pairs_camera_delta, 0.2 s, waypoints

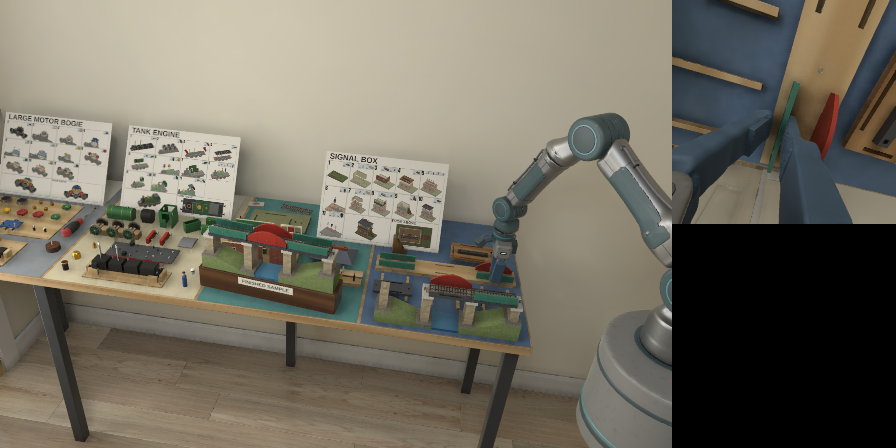R 501 165 1860, -5 86 51, 16 -50 85, 15. Base. Camera 1102, 5 -86 -52

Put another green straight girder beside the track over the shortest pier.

position x=-1 y=+0 z=+0 grip=-15 | base forward=+0 left=+0 turn_left=+0.0
